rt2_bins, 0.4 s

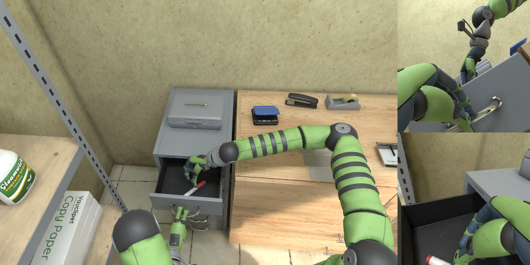R 661 -130 769, -3 39 -92, 100 9 0, 15, tips 16 19 147, 15 63 144, 6 34 75. L 569 -18 738, 58 -58 -57, -41 40 -82, 9, tips 15 -29 147, 23 -52 144, 6 -53 144. Camera 163 159 1728, 54 -37 -75, -62 -78 -6

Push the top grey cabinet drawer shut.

0 123 125 202 137 129 128 224 128 128 128 128 128 128 128 128 130 153 103 128 128 128 128 255 128 128 128 128 128 128 128 128 128
